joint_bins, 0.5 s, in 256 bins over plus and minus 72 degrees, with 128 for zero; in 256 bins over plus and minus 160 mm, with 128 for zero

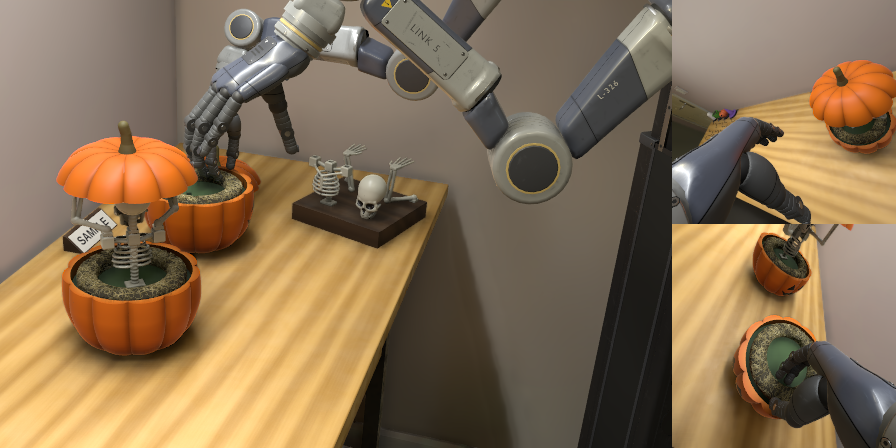R joints 44 38 -9 52 33 -81 -74, 504 -450 120, -12 -9 -99, 81 57 -15, 26, tips 16 27 124, 24 67 126, 6 67 125, -10 43 56, -22 42 51. L joints -20 47 -5 81 -11 -93 20, 591 24 341, 0 0 -100, -100 0 0, 96, tips 15 12 123, 21 -106 124, 4 -106 125, -13 -107 122, -28 -104 102. Torso joints 711. Base. Camera 856 1024 737, -33 -84 -43, -94 33 6

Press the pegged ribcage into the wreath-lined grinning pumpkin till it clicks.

131 124 124 148 125 119 142 255 128 99 127 128 156 127 128 157 128 128 126 133 128 126 133 128 128 128 128 128 128 128 255 128 128 128 128 128 128 128 128 128 128 128 128 128 128 128 128 128 128 128
